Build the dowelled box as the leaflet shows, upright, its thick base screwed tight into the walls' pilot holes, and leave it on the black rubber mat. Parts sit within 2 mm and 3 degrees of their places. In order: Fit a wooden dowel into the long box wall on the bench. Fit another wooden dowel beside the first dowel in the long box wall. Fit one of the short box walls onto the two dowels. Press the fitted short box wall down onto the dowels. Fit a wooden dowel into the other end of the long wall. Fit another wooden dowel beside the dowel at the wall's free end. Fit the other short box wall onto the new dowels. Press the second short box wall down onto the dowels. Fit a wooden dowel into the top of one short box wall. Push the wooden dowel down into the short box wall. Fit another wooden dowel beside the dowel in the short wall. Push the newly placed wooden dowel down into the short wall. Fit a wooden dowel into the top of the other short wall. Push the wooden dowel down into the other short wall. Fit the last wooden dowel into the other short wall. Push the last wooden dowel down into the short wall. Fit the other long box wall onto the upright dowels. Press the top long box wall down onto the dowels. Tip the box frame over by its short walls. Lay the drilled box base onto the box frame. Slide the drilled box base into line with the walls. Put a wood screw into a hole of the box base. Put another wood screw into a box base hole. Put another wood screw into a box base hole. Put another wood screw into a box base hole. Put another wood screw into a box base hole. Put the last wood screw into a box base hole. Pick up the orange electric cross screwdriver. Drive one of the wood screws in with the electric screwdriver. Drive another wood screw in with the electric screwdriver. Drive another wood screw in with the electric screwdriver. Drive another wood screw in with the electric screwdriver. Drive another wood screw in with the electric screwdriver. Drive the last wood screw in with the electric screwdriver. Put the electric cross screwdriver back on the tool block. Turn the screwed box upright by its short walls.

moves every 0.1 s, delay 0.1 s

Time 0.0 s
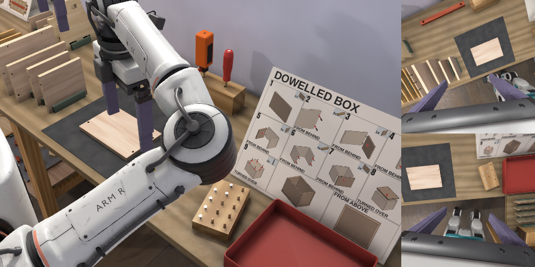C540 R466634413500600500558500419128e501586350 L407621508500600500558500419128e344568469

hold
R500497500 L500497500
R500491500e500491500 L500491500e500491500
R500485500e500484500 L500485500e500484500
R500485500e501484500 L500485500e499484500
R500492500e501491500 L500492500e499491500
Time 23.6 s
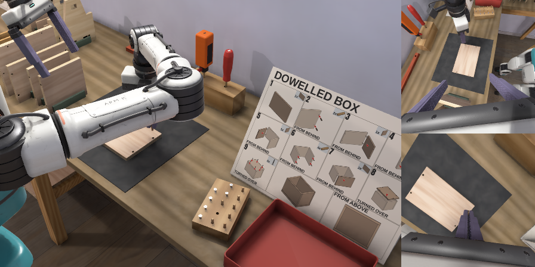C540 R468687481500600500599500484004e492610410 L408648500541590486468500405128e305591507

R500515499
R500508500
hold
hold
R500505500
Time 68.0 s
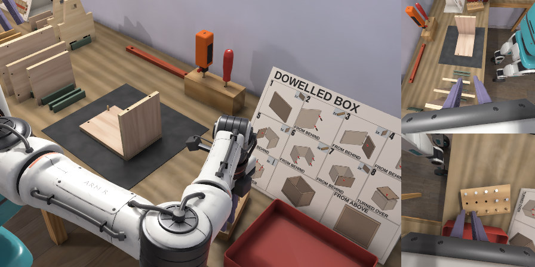C540 R516691399500600500563500578018e494609329 L374632521539590481458500409033e290609503

hold
hold
R500500500500501499482
hold
R500500500500500500500
hold
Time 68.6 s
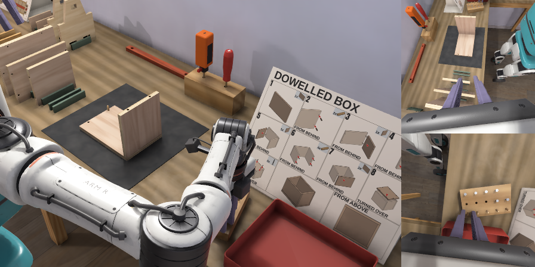C540 R516692399500600500564499577018e494609329 L374632521539590481458500409033e290609503

hold
hold
hold
hold
R500488500
R498477501
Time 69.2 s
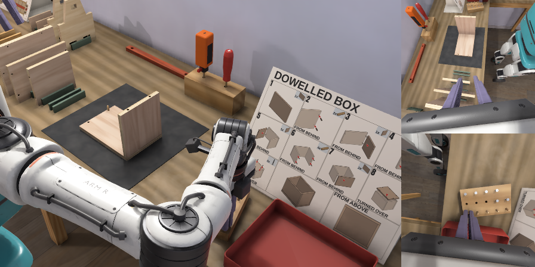C540 R516692399500600500563500577004e494609329 L374632521539590481458500409033e290609503

R487474508501501501500
R475477517
R465483524501501501500
R458490528501501502500
R456495529
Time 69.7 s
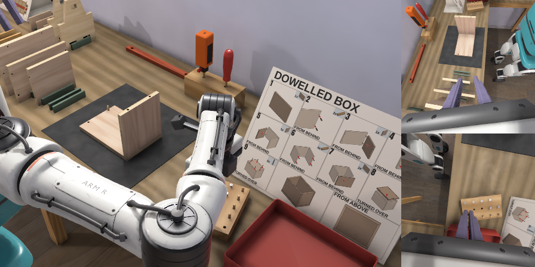C540 R507680406500600502564499577004e494609331 L374632521539590481458500409033e290609503

R456497529501501501500
R455498529501501501500e513493531 Le500500501
R455498529e512491536
R457498529e512492540
R457500530e511495544
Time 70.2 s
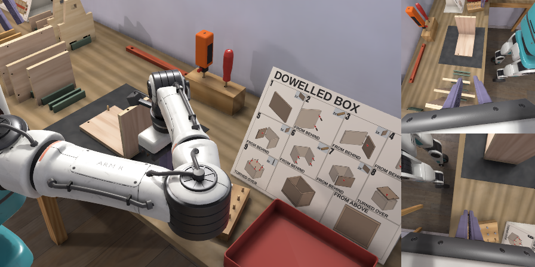C540 R482678422499600503565499576004e501606347 L374632521539590482458500409033e290609503

R456500531501500501500e507493550
R456501531e504495552 Le498498501
R458501532e499496555
R459501533
R461502535
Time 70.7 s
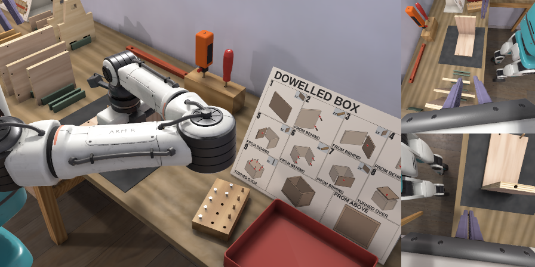C540 R458678438498600503565499576004e504603376 L374632521539590481458500409033e290609503

R462503536500500500500
R464504538
R466504540500499500500
R469505542
R472505543500499500500e471501543
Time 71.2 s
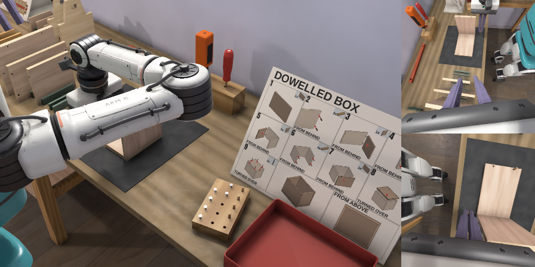C540 R438680458499600502565500576004e494604407 L374632521539590482458500409033e290609503

R475506545
R477507547501499499500
R479508548501499499500
R482508547500499499500
R485507543
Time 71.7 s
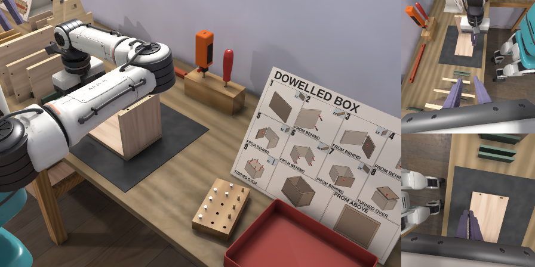C540 R424684483500600500564500577004e476607429 L374632521539590482458500409033e290609503

R489506536
R495504522
hold
hold
hold
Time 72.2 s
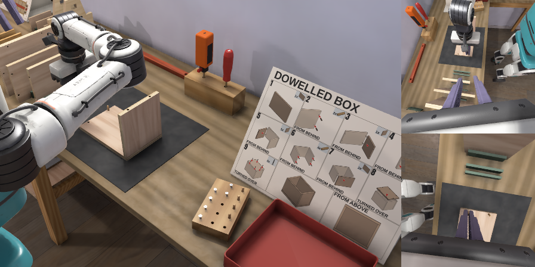C540 R418686498500600500564500577004e462610438 L374632521539590481458500409033e290609503

hold
hold
hold
R502509499e499501500
R503517499499500500500
R502519499
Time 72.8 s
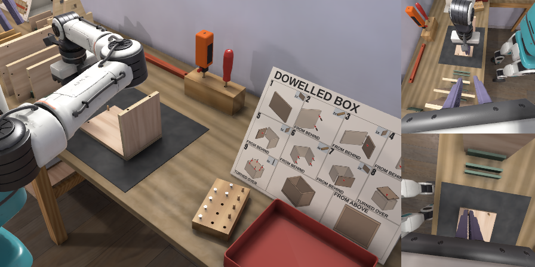C540 R419688497500600500564500577004e463610437 L374632521539590481458500409033e290608503

R500515499
R500507500
R500503500
hold
hold
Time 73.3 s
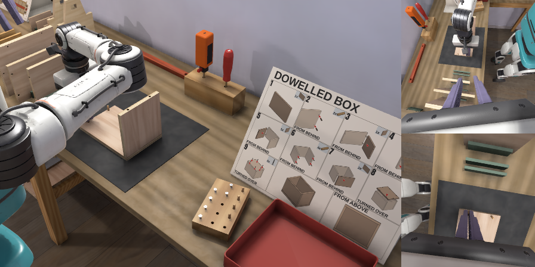C540 R419694497500600500564500577004e462613437 L374632521539590481458500409033e289608502

R501503500 L500498501
R501506500
R501506500
hold
hold
R501504500500500500514
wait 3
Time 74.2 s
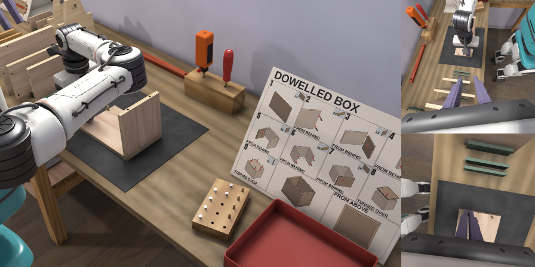C540 R419694497500600500564500577004e462614437 L374632521539590481458500409033e290608502

hold
hold
L500499499
hold
hold
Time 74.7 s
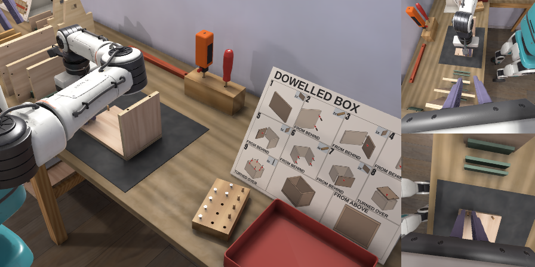C540 R419695497500600500564500577018e462614437 L374632521539590481458500409033e290608502

hold
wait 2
R500502500
hold
R499502500
hold
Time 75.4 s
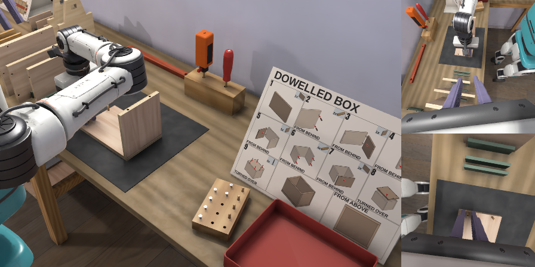C540 R419696497500600500564500577018e462614437 L374632521539590481458500409033e290608502

hold
R500487500 L502504502501506501500
R502474499 L503507503502511501500
R511467493502504501500 L504509503502515501500
R520466485503507503500 L504510502503517501500
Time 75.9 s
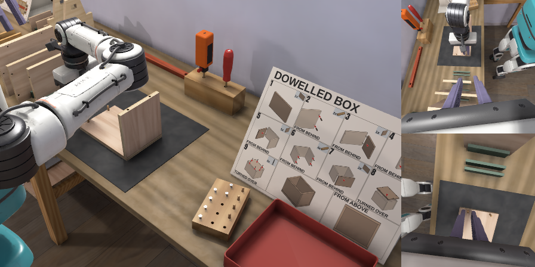C540 R420689497500600500564500577018e463612437 L375633522536591479448501415033e292608504

R527465480503508504500e539480473 L504510502503518501500
R530465478503508504500 L503509503503517501500
R530464477503508503500 L503509503503517501500
R530464477502508503500 L503509503503518500500e512496504
R529463477502508503500 L503509504503518500500e511493503
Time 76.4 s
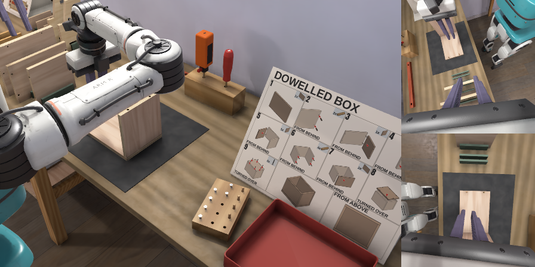C540 R433671487495600508574499567018e483602422 L376638524528592473425504434033e300609507

R529463477503508503500 L504509504503517501500e512494504
R529464477503509503500 L504509504503517501500e513495504
R528465478502509503500 L504509504503518501500e512493503
R524471481502507502500 L503510504503518500500e512492503
R518478486501505502500 L503511504503518500500e510492502
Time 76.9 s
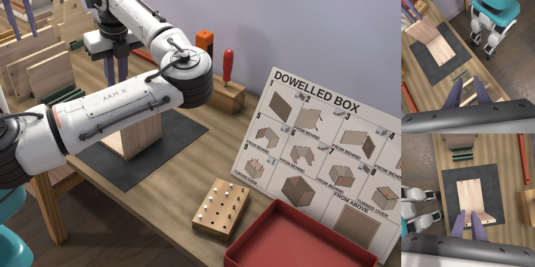C540 R450649474491598516585500553018e496595402 L378644526516594470406505467033e307606509

R510488492 L503511505504517500500e513495503
R504496498e501497496 L504510506504517501500e513495503
L504511505503518501500e513494502
L504510505503518500500e512495502
L504511505503517500500
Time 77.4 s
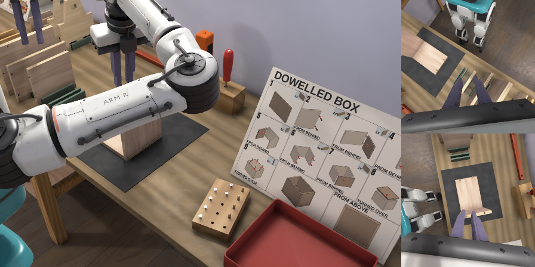C540 R454645471490598516586500551018e498593396 L380650528505596472400505501033e314602510

L504510505503517501500
L504510505503518501500
L503510505503518500500e510497501
L503510505503518500500e508493500
L504509505503518500500e509496500
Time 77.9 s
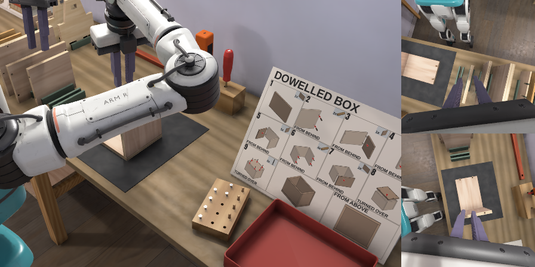C540 R454645471490598516586501551018e498593396 L382655531495597477406503534033e320602511

L503509505503517501500e510499501
L503509505503517501500e509499500
L503508505502516500500e507501500
L503506504502513500500
L502504502501507500500
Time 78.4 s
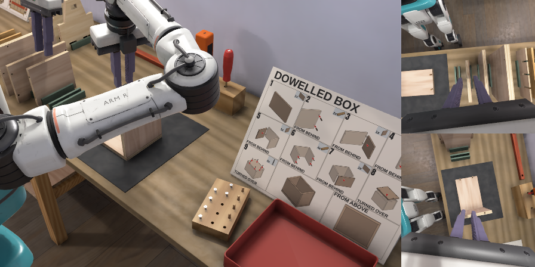C540 R454645471490598516586500551018e498593396 L384660534488598484422501562033e325601511

L500502501
hold
hold
hold
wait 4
L500502500
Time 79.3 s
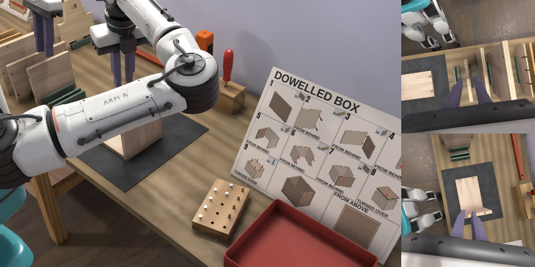C540 R454645471490598516586501551018e498593396 L384661534487598485424500565033e326602511

hold
hold
hold
R500500500501500500540 L500511500
R500500500501500500540 L500522500
